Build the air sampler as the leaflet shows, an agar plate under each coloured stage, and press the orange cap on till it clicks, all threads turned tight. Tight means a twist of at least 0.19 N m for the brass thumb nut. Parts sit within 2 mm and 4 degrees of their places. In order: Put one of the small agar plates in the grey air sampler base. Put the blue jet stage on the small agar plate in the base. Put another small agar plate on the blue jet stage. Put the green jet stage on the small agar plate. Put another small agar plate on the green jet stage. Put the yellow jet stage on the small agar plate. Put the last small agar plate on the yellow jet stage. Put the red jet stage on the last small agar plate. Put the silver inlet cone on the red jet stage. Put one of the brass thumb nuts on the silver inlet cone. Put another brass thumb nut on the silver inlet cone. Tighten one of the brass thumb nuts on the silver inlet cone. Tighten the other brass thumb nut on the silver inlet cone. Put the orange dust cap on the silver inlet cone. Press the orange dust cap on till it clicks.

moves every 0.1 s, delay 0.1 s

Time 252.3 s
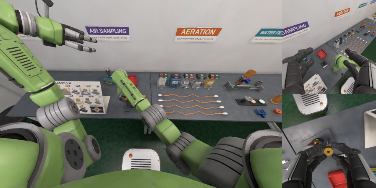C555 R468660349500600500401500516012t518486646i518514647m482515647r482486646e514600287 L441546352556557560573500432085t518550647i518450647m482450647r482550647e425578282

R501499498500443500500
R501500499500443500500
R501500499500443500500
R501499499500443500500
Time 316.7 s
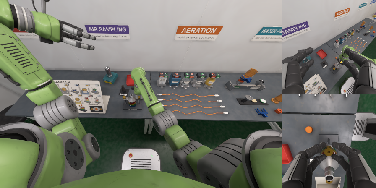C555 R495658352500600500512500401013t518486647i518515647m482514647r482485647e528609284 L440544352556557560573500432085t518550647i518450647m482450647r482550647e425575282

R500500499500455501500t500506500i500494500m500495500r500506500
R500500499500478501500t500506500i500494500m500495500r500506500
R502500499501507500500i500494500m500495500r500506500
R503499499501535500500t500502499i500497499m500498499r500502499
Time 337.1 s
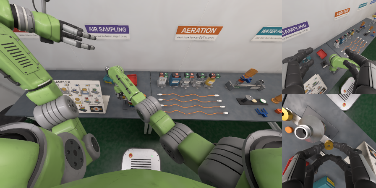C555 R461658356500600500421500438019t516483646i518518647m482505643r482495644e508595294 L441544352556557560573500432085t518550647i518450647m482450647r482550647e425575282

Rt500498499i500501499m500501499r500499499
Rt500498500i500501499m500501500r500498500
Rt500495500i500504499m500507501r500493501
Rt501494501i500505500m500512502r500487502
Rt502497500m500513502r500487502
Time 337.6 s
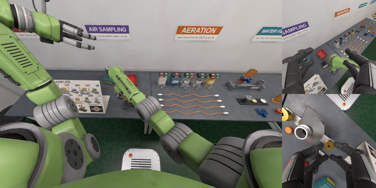C555 R461658356500600500421500439027t516478646i518521646m482510644r482490644e508595294 L441544351556557560573500432085t518550647i518450647m482450647r482550647e425575282

Rt502500500i500501500m500510502r500490502
Rt501501500
Rm500503501r500497501
Rm500502501
hold
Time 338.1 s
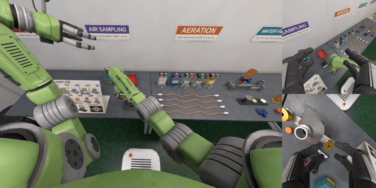C555 R461658356500600500421500439031t518476646i518524646m482523647r482477646e508595294 L441544351556557560573500432085t518550647i518450647m482450647r482550647e425575282

Rr500499500
R501498499
R501492499
R501485498
R502477498
R502473498t500497500i500503500m500504500r500496500
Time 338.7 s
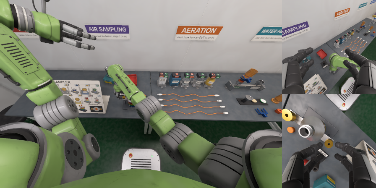C555 R461654356500600501421500439031t518476646i518524646m482523647r482477646e508594294 L441544351556557560573500432085t518550647i518450647m482450647r482550647e425575282

R501477499500501500500t500493500i500507500m500507500r500493500
R501483499500503500500m500507500
R504487499500508500500
R507489500499514500500
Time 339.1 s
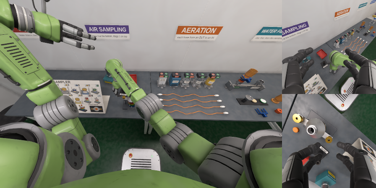C555 R462645356500600501419500442043t518470646i518529646m482529647r482471647e508589294 L441544351556557560573500432085t518550647i518450647m482450647r482550647e425575282

R511490502499519500500
R514491503500523500500
R515494503500527500500e507498502
R515495504500529500500
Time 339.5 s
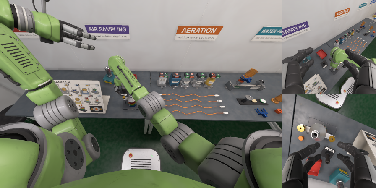C555 R466642358500600500405500469045t518469646i518531646m482530647r482470647e510586294 L441544351556557560573500432085t518550647i518450647m482450647r482550647e425575282

R515496505500530500500
R514497504500530500500
R513499504500530500500
R513498505500530500500
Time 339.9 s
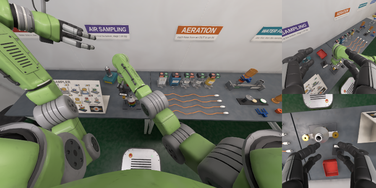C555 R472640360500600500401500514045t518469646i518531646m482531647r482470647e513585295 L441543351556557560573500432085t518550647i518450647m482450647r482550647e425575282

R512498506500529500500
R512498506501530500500
R512499506501530500500
R512499507500530500500
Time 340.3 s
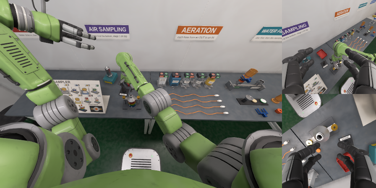C555 R477640363500600501417500555045t518469646i518531646m482531647r482470647e515582296 L441543351556557560573500432085t518550647i518450647m482450647r482550647e425575282

R513499507500529500500
R513500507500529500500
R513500507500530500500
R513501508500530500500
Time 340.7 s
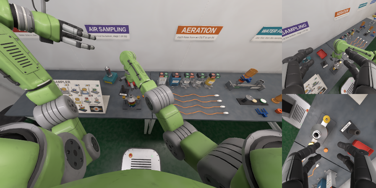C555 R482640367500600500448500586045t518469646i518531646m482531647r482470647e518579298 L441543351556557560573500432085t518550647i518450647m482450647r482550647e425575282

R514502508501530500500
R515504508501530500500
R515505508501529501500
R515506508500529501500
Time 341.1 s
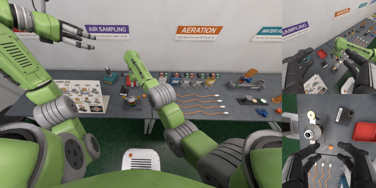C555 R487642371500600500491500600045t518469646i518531646m482531647r482470647e520578300 L441543351556557560573500432085t518550647i518450647m482450647r482550647e425575282

R515507508500530502500
R515508508501530502500
R516511506501529502500
R516512506502529503500
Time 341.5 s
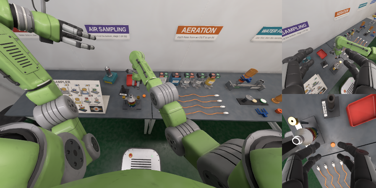C555 R493646375498600501535500594045t518469646i518531646m482531647r482470647e523579302 L441543351556557560573500432085t518550647i518450647m482450647r482550647e425575282

R515514506503530504500
R514515505504529505500
R514517504505529505500
R514520503506529505500
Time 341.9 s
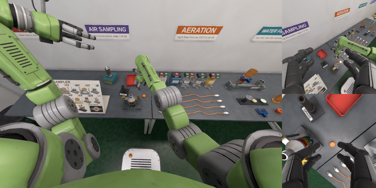C555 R499652378494600507572500570045t518469646i518531646m482531647r482470647e527583301 L440543351556557560573500432085t518550647i518450647m482450647r482550647e425575282

R513522502508528505500
R512525501510527505500
R511530500512525504500
R510535499514523504500
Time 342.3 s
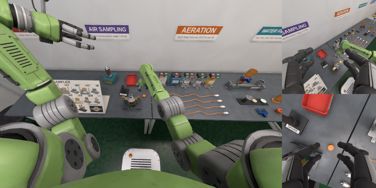C555 R504663380492597522594500534045t518469646i518531646m482531647r482470647e532592293 L440543351556557560573500432085t518550647i518450647m482450647r482550647e425575282

R507536497514517503500
R504533497512511502500
R502526498509506501500
R501518498505502501500
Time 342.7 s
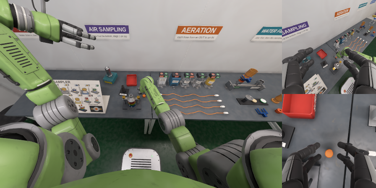C555 R507677380496591540599500511045t518469646i518531646m482531647r482470647e534604283 L440543352556557560573500432085t518550647i518450647m482450647r482550647e425575282

R500509499
R501503499501500500500
hold
hold
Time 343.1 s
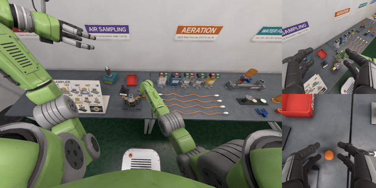C555 R507681380496590543599500510045t518469646i518531646m482531647r482470647e534607281 L440543352556557560573500432085t518550647i518450647m482450647r482550647e425575282

hold
hold
R500503499
R500506499
R501509499
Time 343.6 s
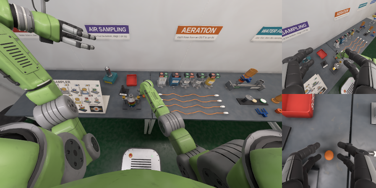C555 R507681380496590543599500511045t518469646i518531646m482531647r482470647e534607282 L440543352556557560573500432085t518550647i518450647m482450647r482550647e425575282

R501509499t500502500i500498500m500497500r500503500
R501508498t500507500i500492500m500491500r500508500
R501505499t500511500i500488500m500487500r500512500
R501503499t500511500i500488500m500487500r500512500
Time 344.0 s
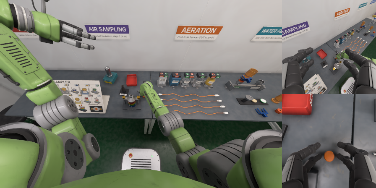C555 R507685380496590543599500511041t518472646i518529646m482528647r482472647e534609282 L440543352556557560573500432085t518550647i518450647m482450647r482550647e425575282

Rt500511500i500488500m500487499r500512500
Rt500503500i500498500m500497499r500502499
Rt500500499i500498498m500493497r500507497
hold
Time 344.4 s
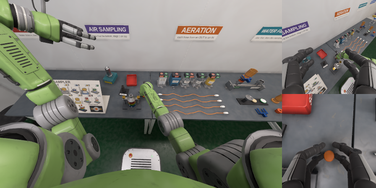C555 R507686380496590543599500511015t518484646i518516647m482521648r482479648e534609282 L440543352556557560573500432085t518550647i518450647m482450647r482550647e425575282

Rm500492497
hold
hold
hold
hold
Rm500493498
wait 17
R501493499500499500500
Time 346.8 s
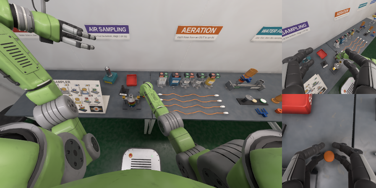C555 R507686380496590543599500511017t518482645i518516645m482521647r482478647e534609282 L440543352556557560573500432085t518550647i518450647m482450647r482550647e425575282

R501485499500497500500
R500475499501493501500
R499468498500488501500
R498461498500482500500
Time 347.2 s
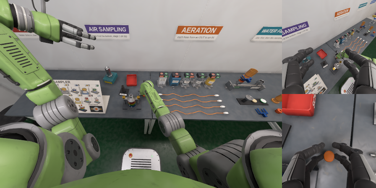C555 R507680380493590543599500516017t518482645i518516645m482521647r482478647e535607281 L440543351556557560573500432085t518550647i518450647m482450647r482550647e425575282

R497455497500476500500
R496454496500473500500
R495457495499472500500
R493460493499471500500
